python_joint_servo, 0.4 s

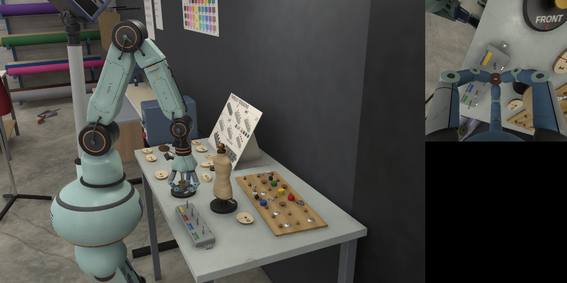R joints 25 14 143 5 19 -29, 265 -125 98, -1 0 -100, 100 -1 -1, 18, tips 0 -18 132, 15 8 132, -15 8 132. Torso joints 321. Base. Camera -77 -1394 782, 32 88 -35, 93 -35 -5
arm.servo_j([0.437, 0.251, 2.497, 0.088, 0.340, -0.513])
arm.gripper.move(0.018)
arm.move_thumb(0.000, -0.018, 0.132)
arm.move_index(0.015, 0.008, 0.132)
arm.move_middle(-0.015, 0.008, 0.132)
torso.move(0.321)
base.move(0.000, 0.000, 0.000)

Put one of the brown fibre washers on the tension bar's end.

arm.servo_j([0.439, 0.304, 2.507, 0.097, 0.274, -0.524])
arm.gripper.move(0.004)
arm.move_thumb(0.000, -0.013, 0.129)
arm.move_index(0.009, 0.003, 0.127)
arm.move_middle(-0.008, 0.004, 0.128)
